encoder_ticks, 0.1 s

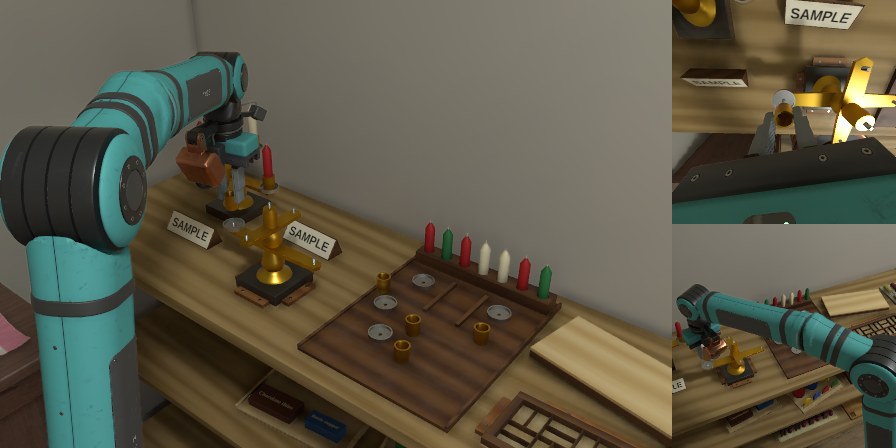R joints -39 9 93 0 77 -160, 594 439 159, 0 0 -100, 34 -94 0, 25. Camera -79 -537 782, 60 62 -51, 71 -70 -2
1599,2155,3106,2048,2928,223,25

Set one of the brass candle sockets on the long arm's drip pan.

1597,2156,3108,2047,2926,221,0
